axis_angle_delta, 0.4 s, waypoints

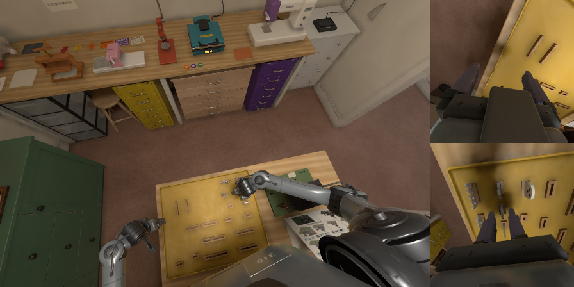R 226 -181 108, 0 0 -100, -99 12 0, 28. L 240 300 158, 0 0 -100, 7 -100 0, 93. Base. Head -23 69. Camera 211 -22 1051, 33 -14 -93, -39 -92 0

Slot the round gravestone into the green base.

right position: 0.7 2.0 -2.3; rotation: 0.01 0.00 -1.00 4.6
left position: 0.0 0.0 0.0
base: 0.0 0.0 0.0
